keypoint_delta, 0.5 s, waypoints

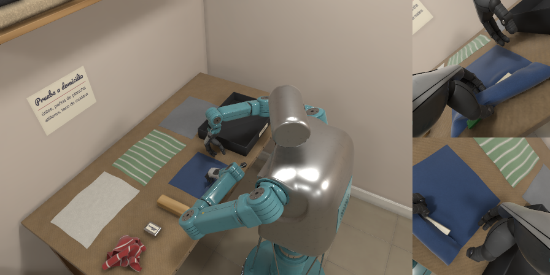R 0 1129 1104, 48 82 -32, -68 58 44, 55, tips 14 12 124, 21 81 125, 4 81 125. L -12 1182 957, 2 99 15, 83 7 -55, 36, tips 15 -21 124, 21 -72 125, 4 -72 125. Base. Camera 2006, -4 68 74, 100 6 0

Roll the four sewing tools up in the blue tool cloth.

R500500500503498498497503502t500500500i500500500m500500500 L471469457512500492489498506t500506500i500493500m500493500 B500500500
